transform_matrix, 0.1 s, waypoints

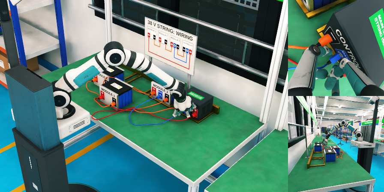R 687 -331 53, 49 11 -87, 13 -99 -5, 31, tips 0 -28 146, -20 6 93, 6 15 137, -16 20 142, -26 -8 108. Base. Camera -841 -1497 1394, 60 59 -54, 71 -71 1
matrix: 0.863 0.132 0.488 0.687 0.088 -0.990 0.112 -0.331 0.498 -0.054 -0.866 0.053; gripper: 0.031; thumb: 0.000 -0.028 0.146; index: -0.020 0.006 0.093; middle: 0.006 0.015 0.137; ring: -0.016 0.020 0.142; little: -0.026 -0.008 0.108
base: 0.000 0.000 0.000

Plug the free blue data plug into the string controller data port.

matrix: 0.863 0.136 0.486 0.688 0.092 -0.989 0.113 -0.332 0.496 -0.052 -0.867 0.054; gripper: 0.038; thumb: 0.000 -0.025 0.145; index: -0.020 0.007 0.093; middle: 0.016 0.019 0.141; ring: -0.019 0.021 0.142
